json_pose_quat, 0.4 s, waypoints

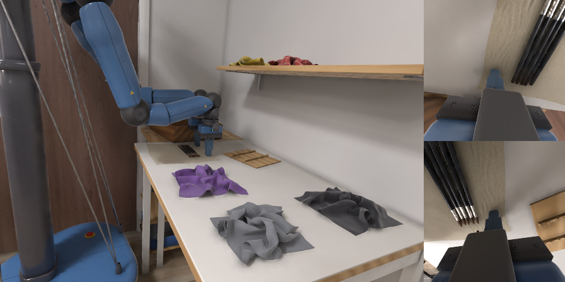R 520 -200 15, 0 0 -100, 99 -14 0, 0. L 550 -52 15, 0 0 -100, -99 14 0, 0. Base. Camera -46 -1047 336, 55 80 -25, 83 -54 8
{"right": {"position": [0.520, -0.200, 0.015], "rotation": [0.001, -0.756, -0.655, -0.002], "gripper": 0.000}, "left": {"position": [0.550, -0.052, 0.015], "rotation": [0.001, -0.657, 0.754, 0.001], "gripper": 0.000}, "base": [0.000, 0.000, 0.000]}

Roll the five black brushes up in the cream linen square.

{"right": {"position": [0.518, -0.200, 0.025], "rotation": [-0.004, -0.757, -0.654, -0.001], "gripper": 0.001}, "left": {"position": [0.548, -0.052, 0.025], "rotation": [0.003, -0.655, 0.756, -0.001]}}
